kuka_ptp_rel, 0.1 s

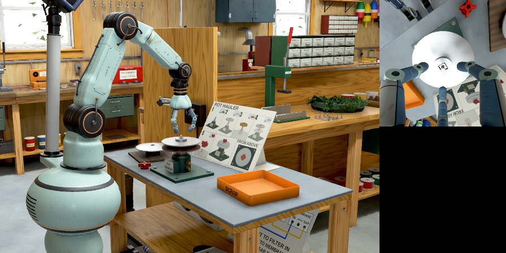R joints -9 16 107 -1 52 -21, 448 66 202, 0 0 -100, 87 50 -1, 65, tips 0 -41 146, 35 20 146, -35 21 147. Torso joints 313. Base. Camera -618 -1592 615, 55 81 -20, 83 -56 -1

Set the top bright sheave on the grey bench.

PTP_REL {A1 0.23, A2 0.43, A3 0.78, A4 0.51, A5 -1.56, A6 -1.04}
GRIP(65.7)
